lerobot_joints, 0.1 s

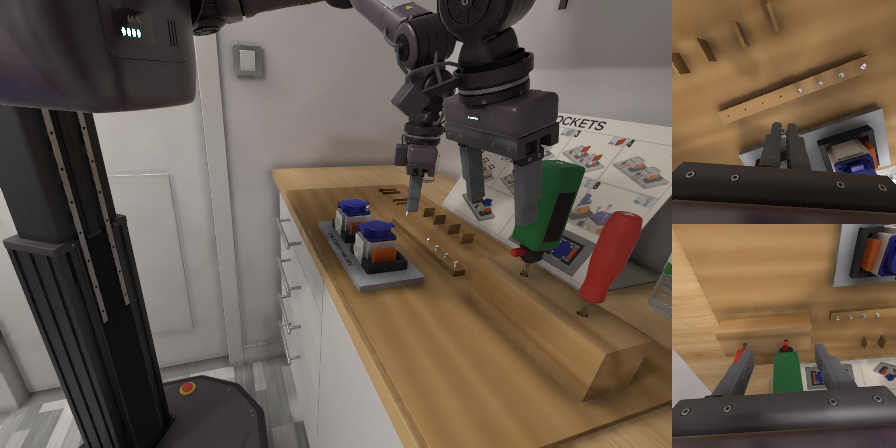R joints 100 26 -101 79 -67 1 115, 628 -78 193, 30 16 -94, -49 87 0, 70. L joints 106 24 -126 85 -62 16 -26, 543 157 93, 0 1 -100, 6 -100 -1, 6. Torso joints 837. Base. Camera 512 -476 317, -17 90 -41, 98 21 5
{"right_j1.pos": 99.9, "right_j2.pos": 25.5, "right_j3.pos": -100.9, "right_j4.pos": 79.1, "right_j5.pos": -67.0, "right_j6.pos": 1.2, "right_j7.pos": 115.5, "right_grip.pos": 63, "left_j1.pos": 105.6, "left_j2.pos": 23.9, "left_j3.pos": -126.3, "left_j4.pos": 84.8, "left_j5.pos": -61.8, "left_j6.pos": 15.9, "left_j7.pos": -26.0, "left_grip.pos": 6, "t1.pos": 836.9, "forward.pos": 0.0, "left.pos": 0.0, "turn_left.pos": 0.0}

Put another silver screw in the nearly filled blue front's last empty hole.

{"right_j1.pos": 100.0, "right_j2.pos": 25.5, "right_j3.pos": -100.8, "right_j4.pos": 79.1, "right_j5.pos": -67.0, "right_j6.pos": 1.3, "right_j7.pos": 115.5, "right_grip.pos": 63, "left_j1.pos": 108.4, "left_j2.pos": 24.4, "left_j3.pos": -126.0, "left_j4.pos": 90.7, "left_j5.pos": -63.2, "left_j6.pos": 15.3, "left_j7.pos": -39.4, "left_grip.pos": 0, "t1.pos": 836.1, "forward.pos": -0.1, "left.pos": 0.0, "turn_left.pos": 0.0}
